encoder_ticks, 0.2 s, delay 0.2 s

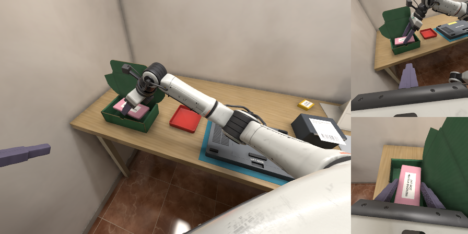R joints 56 14 -47 79 -136 72 3, 656 -16 74, 50 38 -78, 64 -77 3, 79. L joints 9 57 6 124 -90 72 -22, 453 227 166, 46 -64 -62, -81 -59 0, 0. Torso joints 317. Base. Head -22 46. Camera 145 -30 487, 64 -26 -72, -37 -93 0
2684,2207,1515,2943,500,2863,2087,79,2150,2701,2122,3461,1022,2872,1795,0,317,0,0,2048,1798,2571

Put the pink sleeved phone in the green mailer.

2651,2199,1498,2894,487,2792,2061,70,2150,2701,2123,3461,1022,2872,1794,0,317,0,0,2048,1800,2570
